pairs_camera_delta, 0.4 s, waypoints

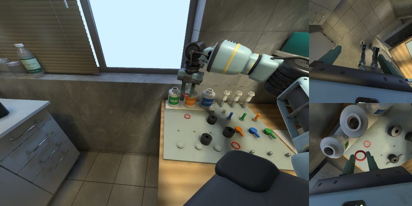R 172 -51 578, 0 81 58, 82 34 -46, 34. L -321 100 43, 0 80 60, 84 -32 44, 110. Base. Head -33 36. Camera 456, 0 -80 -59

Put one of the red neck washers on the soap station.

R: position x=-41 y=-63 z=+33 rotation rx=+0.5 ry=+0.0 rz=+0.0 grip=-4 | L: position x=+0 y=+0 z=+0 | base forward=+0 left=+0 turn_left=+0.0
